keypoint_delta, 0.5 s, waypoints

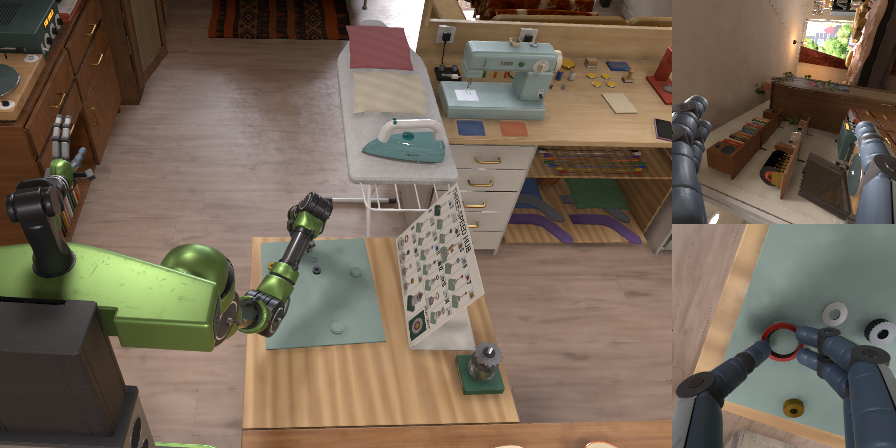R -19 1417 1282, 0 100 0, 61 0 -79, 22, tips 0 -20 145, 12 19 146, -12 19 147. L -628 1028 1281, 3 -32 95, 1 95 32, 126, tips 0 75 145, 12 -74 147, -12 -74 147. Base. Camera 2203, 5 71 70, 100 -7 0

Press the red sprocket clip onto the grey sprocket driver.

R510450440512500490488500510t500506498i500495498m500494498 L501500500499500499499500499 B500500500
